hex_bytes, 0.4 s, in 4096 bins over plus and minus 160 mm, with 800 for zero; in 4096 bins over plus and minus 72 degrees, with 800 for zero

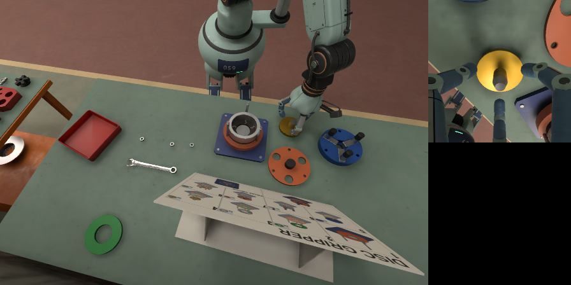R 260 569 390, 0 100 0, -95 0 -31, 69, tips 0 -43 146, 36 21 147, -36 21 147. Base. Camera 614, -2 88 48, 100 2 0

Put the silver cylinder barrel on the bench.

8028015E280080080028780077980487583E804789844805800800800
